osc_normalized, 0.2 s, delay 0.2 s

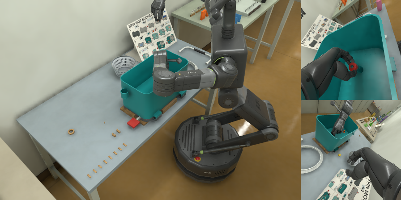R 446 -335 1046, 0 0 -100, 29 96 0, 22, tips 15 29 124, 24 66 125, 6 66 125, -10 40 66, -21 39 60. L 364 -5 850, -1 1 -100, 3 100 1, 24, tips 15 -25 124, 24 -64 125, 6 -65 125, -10 -43 56, -22 -42 51. Base. Camera 260 1221 1848, 11 -70 -71, -99 -16 0

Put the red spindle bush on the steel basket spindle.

[0.000, 0.000, 0.000, 0.000, 0.000, 0.000, 0.54, 0.000, 0.000, 0.000, 0.000, 0.000, 0.000, 0.000, 0.000, 0.000, 0.000, 0.000, 0.000, 0.000, 0.000, 0.000, 0.003, 0.001, -0.026, 0.000, 0.000, 0.000, 0.80, 0.000, 0.000, 0.000, 0.000, 0.000, 0.000, 0.000, 0.000, 0.000, 0.000, 0.000, 0.000, 0.000, 0.000, 0.000, 0.000, 0.000, 0.000]
